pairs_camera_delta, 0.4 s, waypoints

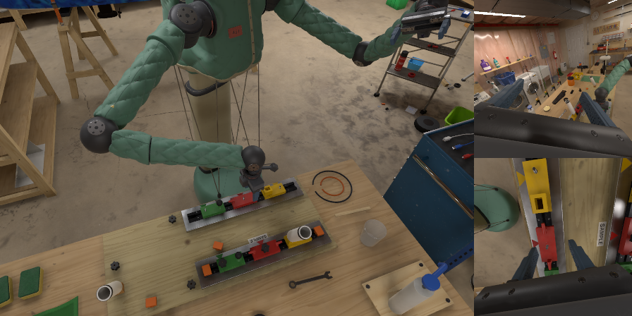R 56 134 1195, 1 64 77, 44 69 -58, 60. L 515 -347 865, -53 69 -48, -74 -11 66, 110. Base. Camera 1124, -1 -64 -76

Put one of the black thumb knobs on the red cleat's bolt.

R: position x=-137 y=+54 z=-44 rotation rx=-0.3 ry=-4.7 rz=-5.3 | L: position x=+1 y=+0 z=+0 rotation rx=+0.1 ry=-0.1 rz=+0.0 | base forward=+0 left=+0 turn_left=+0.0
